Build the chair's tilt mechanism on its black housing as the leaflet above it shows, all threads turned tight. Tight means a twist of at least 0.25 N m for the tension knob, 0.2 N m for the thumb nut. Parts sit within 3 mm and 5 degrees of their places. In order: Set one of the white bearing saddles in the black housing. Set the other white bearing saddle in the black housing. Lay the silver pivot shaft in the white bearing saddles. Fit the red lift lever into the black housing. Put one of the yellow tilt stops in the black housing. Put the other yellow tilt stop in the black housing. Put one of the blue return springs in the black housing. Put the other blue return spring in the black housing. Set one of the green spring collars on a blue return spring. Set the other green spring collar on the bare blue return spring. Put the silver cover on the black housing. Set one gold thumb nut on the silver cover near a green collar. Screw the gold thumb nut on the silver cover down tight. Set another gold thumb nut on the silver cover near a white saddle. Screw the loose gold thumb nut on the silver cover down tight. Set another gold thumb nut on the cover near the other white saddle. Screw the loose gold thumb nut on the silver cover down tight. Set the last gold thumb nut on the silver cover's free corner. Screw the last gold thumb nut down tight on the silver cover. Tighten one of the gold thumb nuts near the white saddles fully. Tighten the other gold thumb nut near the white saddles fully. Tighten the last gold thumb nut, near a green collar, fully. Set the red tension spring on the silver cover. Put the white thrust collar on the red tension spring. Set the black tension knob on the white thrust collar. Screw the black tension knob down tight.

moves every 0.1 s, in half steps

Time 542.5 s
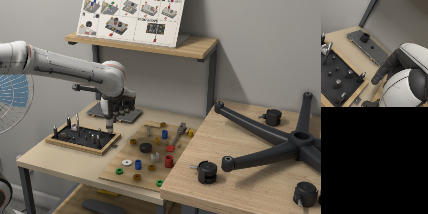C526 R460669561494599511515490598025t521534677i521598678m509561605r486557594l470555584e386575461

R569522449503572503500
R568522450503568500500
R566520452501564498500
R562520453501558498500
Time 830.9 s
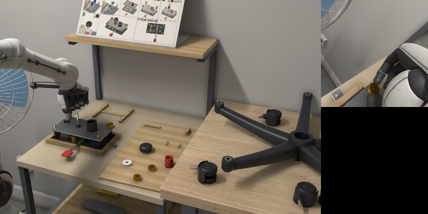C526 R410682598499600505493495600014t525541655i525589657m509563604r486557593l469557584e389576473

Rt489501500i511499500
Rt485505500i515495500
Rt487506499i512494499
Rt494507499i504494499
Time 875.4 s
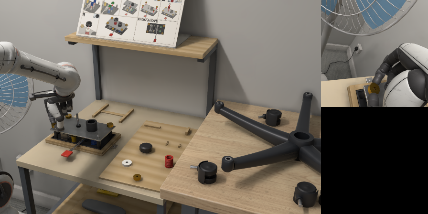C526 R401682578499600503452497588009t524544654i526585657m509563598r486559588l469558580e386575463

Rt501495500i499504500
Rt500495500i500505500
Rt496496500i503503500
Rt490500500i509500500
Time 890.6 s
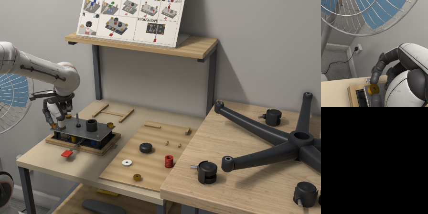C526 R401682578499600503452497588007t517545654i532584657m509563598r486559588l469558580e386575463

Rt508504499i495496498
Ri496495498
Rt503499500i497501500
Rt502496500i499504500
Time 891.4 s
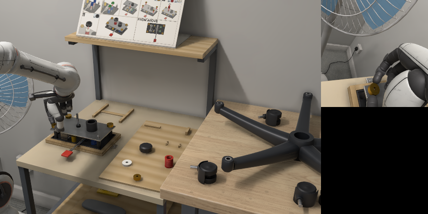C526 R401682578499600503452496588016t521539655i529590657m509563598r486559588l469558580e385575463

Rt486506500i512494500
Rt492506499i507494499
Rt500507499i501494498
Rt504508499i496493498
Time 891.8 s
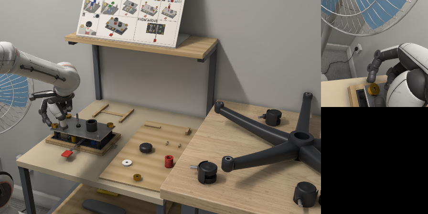C526 R401681578499600503452496588006t508546654i540582656m509563598r486559588l469558580e385575463

Rt505508499i495493498
Rt505504500i497495499
Rt505502499i496496498
Rt506502499i495497498
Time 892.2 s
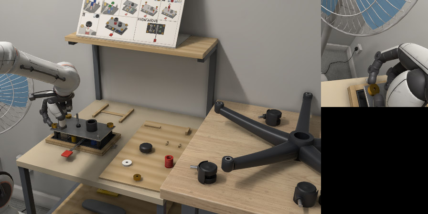C526 R401681578499600503452496588002t512549655i538581657m509563598r486559588l469558580e385575463

Rt507501499i494498498
Rt508502498i494497497
Rt509502498i495497498
Rt508503498i495496498
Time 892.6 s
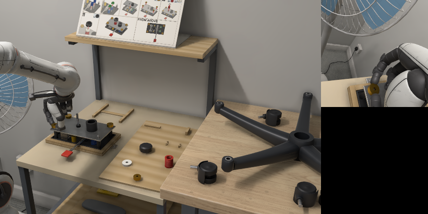C526 R401681578499600503452497588007t518545654i530584657m509563598r486559588l469558580e386575463

Rt508504498i496496498
Ri497496498
Rt502497500i498503500
Rt501494500i500506500
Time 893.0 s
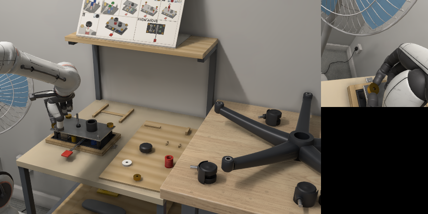C526 R401682578499600503452496588009t524543654i525585657m509563598r486559588l469558580e386575463

Rt499495500i501505500
Rt494497500i506502500
Rt488502500i511498500
Rt486505500i513495500
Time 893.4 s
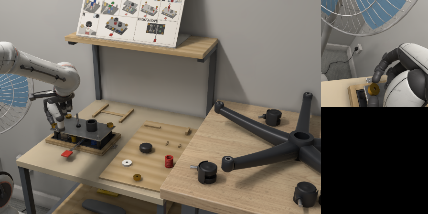C526 R401682578499600503452496588016t518539654i532589657m509563598r486559588l469558580e385575463

Rt490506500i509494500
Rt497506500i503494499
Rt502507499i497493498
Rt505508499i496492498
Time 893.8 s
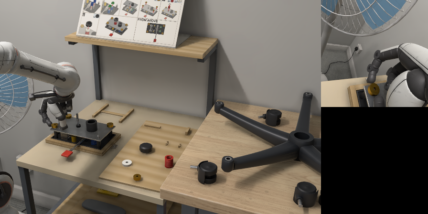C526 R401681578499600503452496588004t510547654i540581656m509563598r486559588l469558580e385575463

Rt505505499i496495498
Rt505503499
Rt505502499i496497498
Rt506501499i495498498
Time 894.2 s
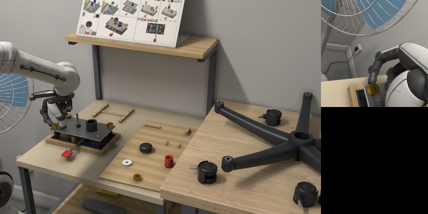C526 R401681578499600503452496588002t513548654i537581656m509563598r486559588l469558580e385575463

Rt508501499i494498498
Rt509502499i494498498
Rt508503498i494497498
Rt508503498i495496498
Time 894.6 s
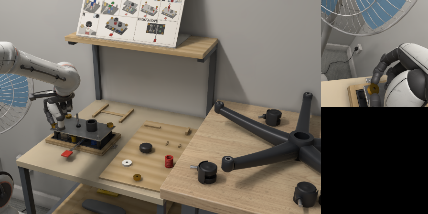C526 R401681578499600503452497588007t520545655i529584657m509563598r486559588l469558580e386575463

Rt507504498
Rt504504498i499496498
Rt501500499i499500499
Rt501495500i499505500
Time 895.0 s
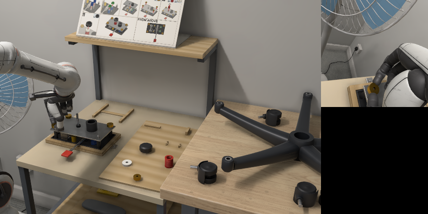C526 R401682578499600503452496588009t524543654i526585657m509563598r486559588l469558580e386575463

Rt501495500i500505500
Ri500504500
hold
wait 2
Rt500501500i500501500m500500501
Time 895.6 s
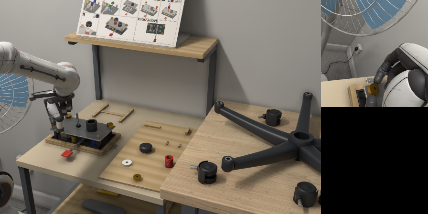C526 R401681578499600503452496588017t525538654i525590657m509563598r486559588l469558580e385575463

Rt500502501i499503500m500499507r500500503l500499503
Rl501498504
Ri499501500r500500503l501498504
R500500500r500499502
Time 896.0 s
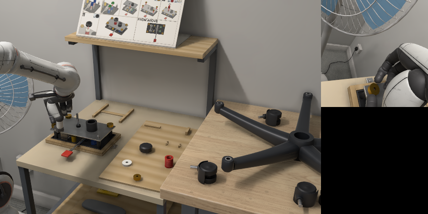C526 R401682578499600503452496588016t525540655i524593657m509562605r486559592l470555584e385575463

R500502500
Rr500499501
Rr500499501
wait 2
Rt500505500i501495500
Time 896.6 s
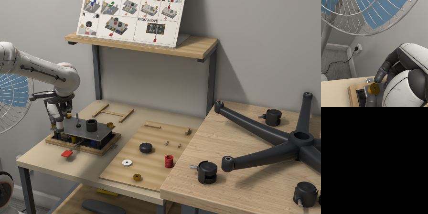C526 R401682578499600503452496588016t525540655i524593657m509562605r486557594l470555585e386575463

hold
Rt500501500i501495500
Rt499498499i500495500
Ri500495500
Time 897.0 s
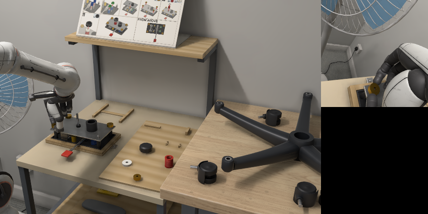C526 R401682578499600503452496588011t524541655i525586657m509562605r486557594l470555585e386575463

Ri501495500
Rt500502500i500499499
Rt501504499i500498498m500500499r500500498l500501499
Rt501506498i500496497m500499495r500500496l501500496
Rr500500496l501501496
Ri501495498m500500495r500500496l501501496
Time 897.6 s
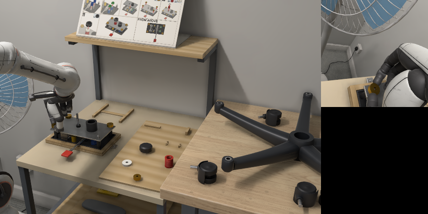C526 R401682578499600503452497588008t524543654i525584656m509561601r486557590l470556581e386575463

Rt500505499m500500495r500500496l501501496
Rr500500496
Rm500500496r500501496l500501497
Rm500500496r500501496l500501497
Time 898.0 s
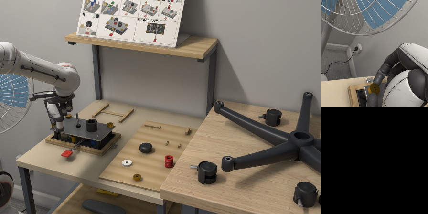C526 R401682578499600503452496588008t524543654i526584656m509561595r486557585l470557577e386575463

hold
Rm500501496r499501497l500501497
hold
Rm500502498r499502498l500501498
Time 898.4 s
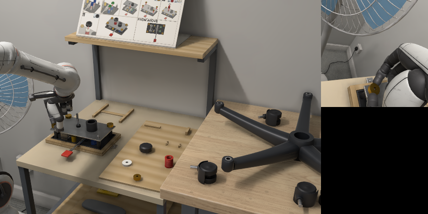C526 R401682578499600503452496588009t524543654i526584656m509562590r486558581l469558573e386575463

hold
hold
Rm500501499r500502499
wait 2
Rt500502499i500499499m500499502r500499502l500500501
Rt500496500i500504500m500499504r500498503l500499503
Rt498495500i502504500m500499504r500498504
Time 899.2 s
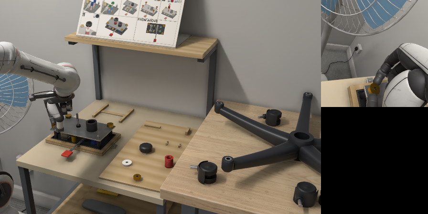C526 R401682578499600503452496588013t524541654i526586656m509563592r486559582l469558574e386575463

Rt493497500i506502500m500500504r500499503l501499503
Rt488502500i511498500m500500503r500500503
Rt487506500i513495500m500500503l501500502
Rt491506500i508494500r500500502
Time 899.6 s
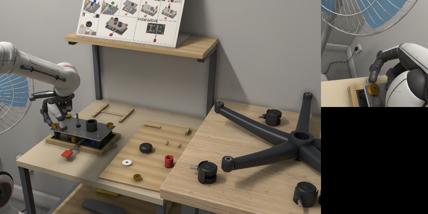C526 R401682578499600503452496588009t510543654i539584656m509563596r486559586l469558577e386575463

Rt498506499i502494499m500500502l501500502
Rt503507499i497493498r500500502
Rt505508499i495493498
Rt505505500m500500501
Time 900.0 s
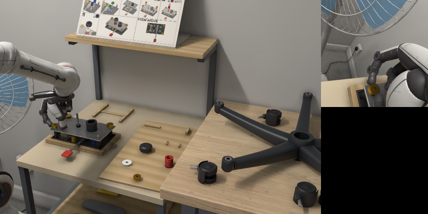C526 R401682578499600503452496588001t511549654i538579656m509563598r486559588l470557579e386575463

Rt505503499i496496498
Rt506502499i496497498r500499501
Rt507502499i495497498l500500501
Rt508502498i494497497m500500501
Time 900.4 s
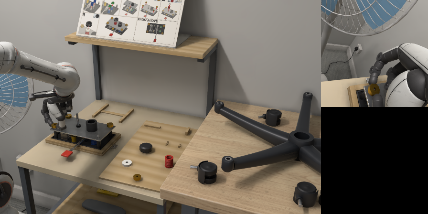C526 R401682578499600503452496588004t514547655i534581657m509563598r486558589l470557579e386575463

Rt509502498i494497497
Rt509503498i495496497
Rt508504498i495496497
Rt507505498
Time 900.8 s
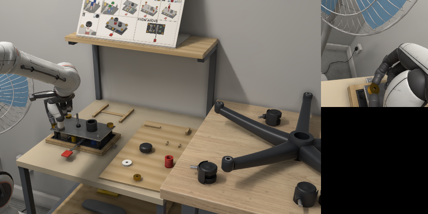C526 R401682578499600503452497588009t522543654i526584656m509563599r486558589l469557580e386575463

Rt503499500i498501500
Rt502496500i500504500
Rt501496500i501504500
Rt496497500i504503500
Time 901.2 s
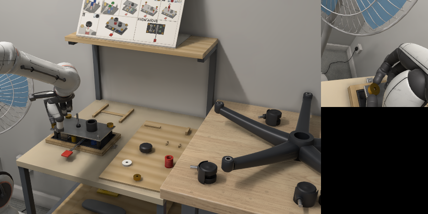C526 R401682578499600503452496588015t524540654i526588656m509563599r486558589l469557580e386575463

Rt490501500i509499500
Rt486504500i512496500
Rt488506500i511494500
Rt495506500i505494500
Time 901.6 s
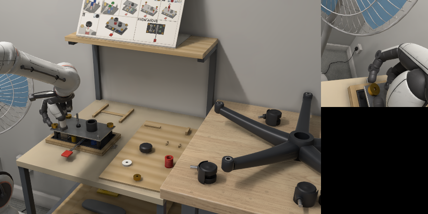C526 R401682578499600503452496588008t508544654i541583657m509563599r486558589l469557580e386575463

Rt501507499i499493498
Rt505508499i495492498
Rt506506499
Ri496496498
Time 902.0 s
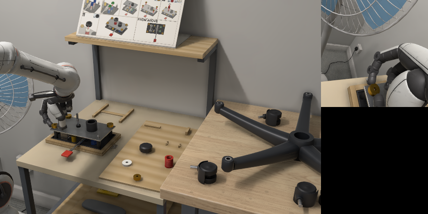C526 R401682578499600503452496588001t511549655i538579657m509563599r486558589l469557580e386575463

Rt506503499i496497498
Rt507502498i495497497
Rt508502498i495497497
Rt508502498i494497497
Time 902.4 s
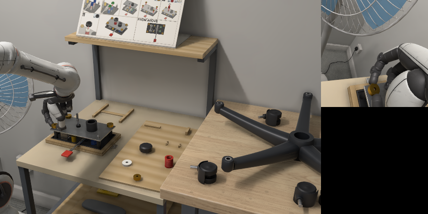C526 R401682578499600503452496588005t515546654i534582657m509563599r486558589l469557580e386575463

Rt509503498i494497497
Rt509504498i495496497
Rt508505498i496495497
Rt504499500i497500500
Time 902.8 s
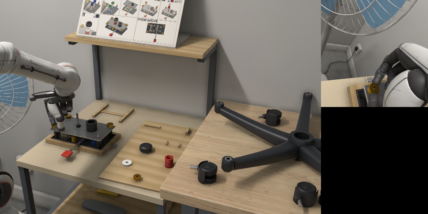C526 R401682578499600503452496588009t522543654i526584656m509563599r486558589l469557580e386575463

Rt502497500i499503500
Rt501496500i500505500
Rt498497500i502503500
Rt493499500i507500500
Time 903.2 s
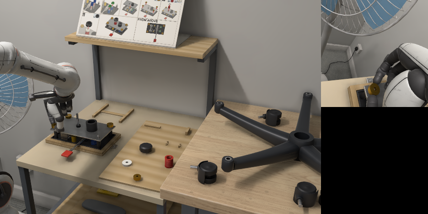C526 R401682578499600503452496588015t522539655i527588657m509563599r486558589l469557580e386575463

Rt488503500i512497500
Rt487506500i512494500
Rt492507500i507494500
Rt499507500i501494499
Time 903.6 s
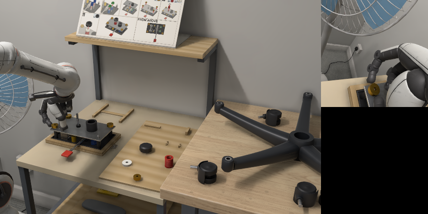C526 R401682578499600503452496588006t508545655i541582657m509563599r486558589l469557580e386575463

Rt504507499i497493498
Rt505507498i495493497
Rt505504499i496495498
Rt505503499i496496498
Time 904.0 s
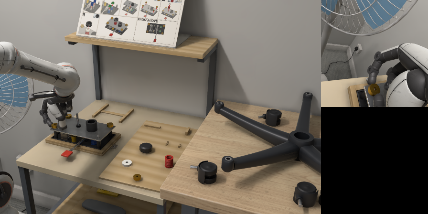C526 R401682578499600503452496588001t511549655i538579657m509563599r486558589l469557580e386575463

Rt506502499i495497498
Rt507502498i494497497
Rt508502498i494497497
Rt509503498i494497497
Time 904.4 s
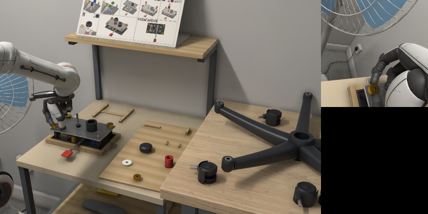C526 R401682578499600503452497588007t516545655i532583657m509563599r486558589l469557580e386575463

Rt509504498i495496497
R500498497t509505498i496495498
Ri498495498
Rt503498500i499501500
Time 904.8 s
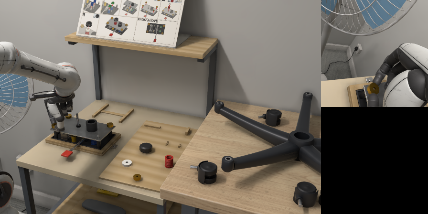C526 R401682578499600503452496588009t523543655i526584657m509563599r486558589l469557580e386575463

Rt502496499i500504499
Rt500496499i501504499
Rt495498500i505502500
Rt489501500i510498500
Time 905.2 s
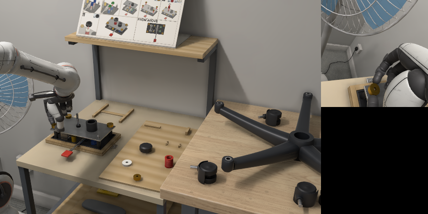C526 R401682578499600503452496588015t520539654i529588657m509563599r486558589l469557580e386575463

Rt487505500i513495500
Rt490507500i509494500
Rt496507500i503494499
Rt502507499i498493498
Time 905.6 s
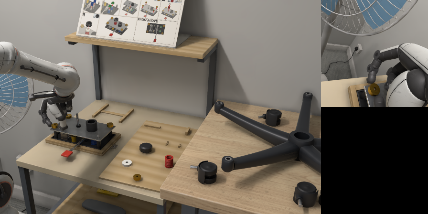C526 R401682578499600503452496588004t509547654i540581656m509563599r486558589l469557580e386575463

Rt505507499i495493498
Rt506505499
Rt505504499
Rt506503499i496496498
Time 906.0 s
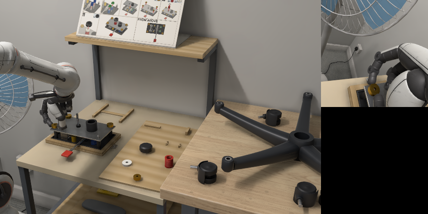C526 R401682578499600503452496588002t511548655i538580657m509563599r486558589l469557580e386575463

Rt507502498i495496497
Rt508502498i494497497
Rt509503498i494497497
Rt510504498i494496497
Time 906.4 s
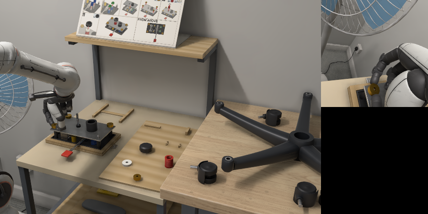C526 R401682578499600503452497588007t517545655i531583657m509563599r486558589l469557580e386575463

Rt509504498i495495497
Rt508505498
Rt504499500i498500500
Rt502496500i499503500
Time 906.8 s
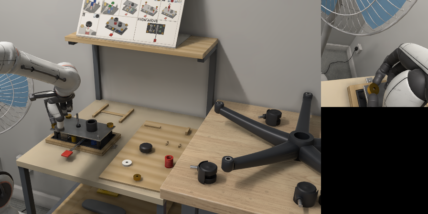C526 R401682578499600503452496588011t523542655i526585657m509563599r486558589l469557580e386575463

Rt501495500i500504500
Rt497497500i503503500
Rt491500500i508500500
Rt487504500i512496500
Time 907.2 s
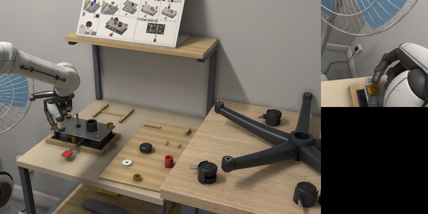C526 R401682578499600503452496588015t517539655i532588657m509563599r486558589l469557580e386575463

Rt488506500i512494500
Rt494507499i506494499
Rt500507499i500494498
Rt504508499i495493498
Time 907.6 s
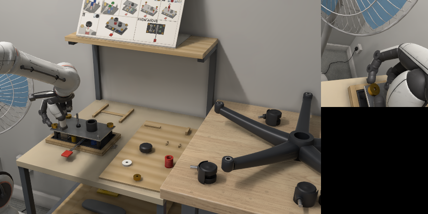C526 R401682578499600503452496588003t509548654i540580656m509563599r486558589l469557580e386575463

Rt505507499i495493498
Rt505504499i496495498
Rt506503499i496495498
Rt507503498i495496497
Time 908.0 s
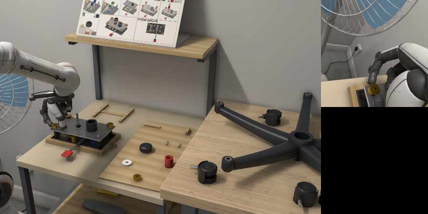C526 R401682578499600503452496588003t511548655i537581657m509563599r486558589l469557580e386575463

Rt508502498i494496497
Rt509503498i494496497
Rt509503498i494496497
Rt509504498i495495497
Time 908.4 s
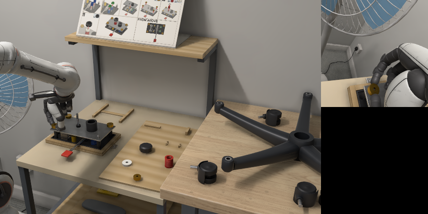C526 R401682578499600503452497588008t519544655i529584657m509563599r486558589l469557580e386575463

Rt508505498i496495497
hold
Rt502498500i499502500
Rt501495500i500504500
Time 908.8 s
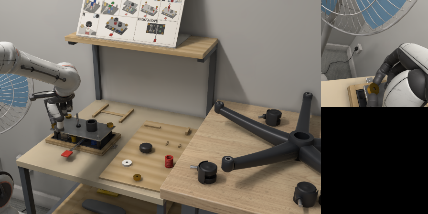C526 R401682578499600503452497588011t524542655i526586657m509563599r486558589l469557580e386575463

Rt499495500i502504500
Rt494498500i506501500
Rt488502500i511498500
Rt486506500i512495500
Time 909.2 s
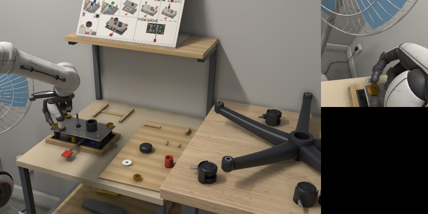C526 R401682578499600503452496588013t514540655i535587657m509563599r486558589l469557580e386575463

Rt491507499i508494499
Rt498507500i502494499
Rt503507499i497493498
Rt505507499i495492498
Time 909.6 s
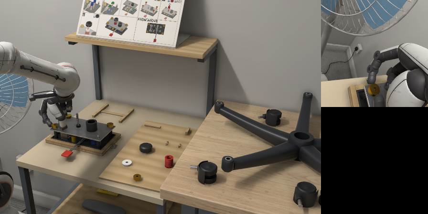C526 R401682578499600503452496588002t510549654i539580656m509563599r486558589l469557580e386575463

Rt505504499i496494498
Rt505503499i496495498
Rt506503499i495496498
Rt507503498i494497497
